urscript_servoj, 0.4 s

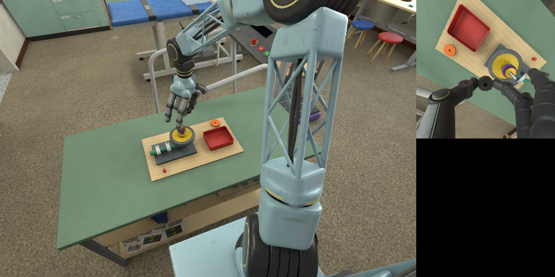R joints 28 31 40 105 -24 52 -102, 691 27 1011, 0 1 -100, -57 82 0, 27, tips 0 -27 176, 30 97 175, 0 24 178, -30 97 175. Torso joints 482. Base. Head -20 50. Camera 12 177 1629, 60 -22 -77, -34 -94 0
servoj([0.4918, 0.5338, 0.6937, 1.8375, -0.4123, 0.9151, -1.7889])
rq_move(210)
set_thumb([0.000, -0.027, 0.176])
set_index([0.030, 0.097, 0.175])
set_middle([0.000, 0.024, 0.178])
set_ring([-0.030, 0.097, 0.175])
set_torso([0.482])
set_base([0.000, 0.000, 0.0000])
set_head([-0.3490, 0.8740])

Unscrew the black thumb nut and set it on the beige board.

servoj([0.3645, 0.5446, 0.4878, 1.8001, -0.3142, 0.8675, -1.1744])
rq_move(235)
set_thumb([0.000, -0.020, 0.174])
set_index([0.030, 0.095, 0.176])
set_middle([0.000, 0.012, 0.175])
set_ring([-0.030, 0.095, 0.176])
set_base([0.000, 0.000, 0.0002])
set_head([-0.3479, 0.8740])
